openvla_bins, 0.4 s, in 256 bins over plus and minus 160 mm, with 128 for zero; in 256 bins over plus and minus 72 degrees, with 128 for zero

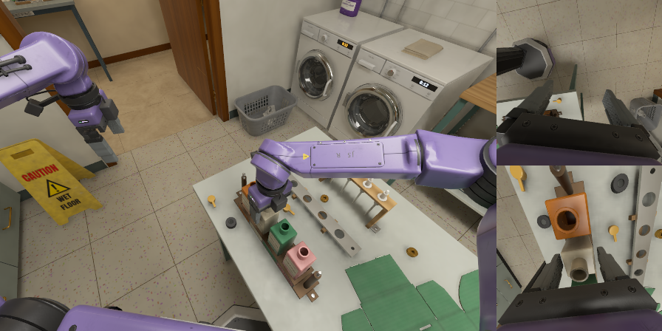R 51 122 585, 0 63 78, 85 -41 33, 66. L -342 -58 549, 0 63 78, -21 -76 61, 94. Base. Camera 649, 0 -62 -78

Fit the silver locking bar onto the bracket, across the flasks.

140 94 94 128 128 128 255 128 128 128 128 128 128 254 128 128 128
